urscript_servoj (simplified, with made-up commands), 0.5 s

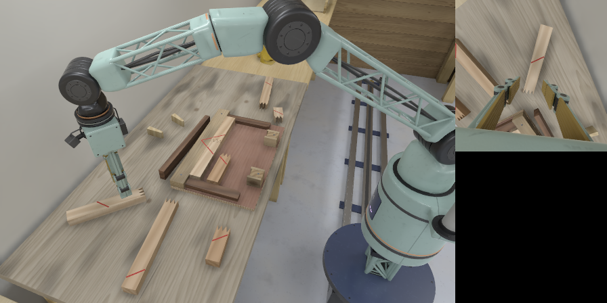R joints -27 54 53 0 74 -25, 930 449 99, -2 -2 -100, 78 -62 -1, 65. Torso joints 9. Base. Camera 412 946 786, 25 -71 -66, -94 -34 0
servoj([-0.4643, 0.9404, 0.9326, -0.0060, 1.2938, -0.4362])
rq_move(161)
set_torso([0.009])
set_base([0.000, 0.000, 0.0000])

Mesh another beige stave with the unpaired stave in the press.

servoj([-0.4796, 1.0754, 0.6851, -0.0053, 1.3818, -0.2939])
